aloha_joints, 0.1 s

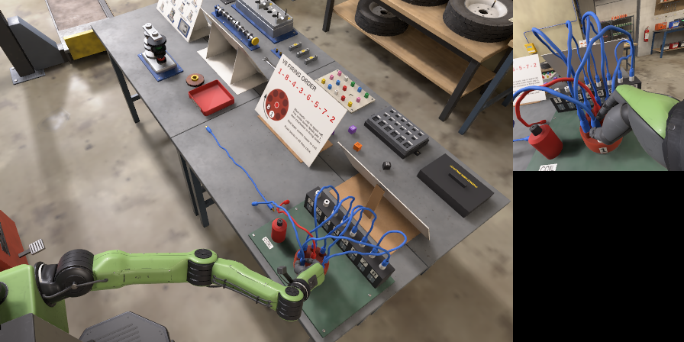R joints 147 110 53 -98 -20, -101 -791 977, 68 -9 -73, -13 -99 0, 4, tips 16 34 124, 17 59 126, 7 45 63, -11 44 55. Torso joints 590. Base. Camera -458 -469 2113, 53 -24 -81, -40 -92 0
[2.571, 1.921, 0.934, -1.715, -0.343, 0.04, 0.016, 0.034, 0.124, 0.017, 0.059, 0.126, 0.007, 0.045, 0.063, -0.011, 0.044, 0.055, 0.590, 0.000, 0.000, 0.000]

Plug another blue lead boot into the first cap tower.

[2.576, 1.926, 0.933, -1.714, -0.348, 0.00, 0.020, 0.057, 0.115, 0.020, 0.035, 0.115, 0.007, 0.045, 0.063, -0.011, 0.044, 0.055, 0.590, 0.000, 0.000, 0.000]
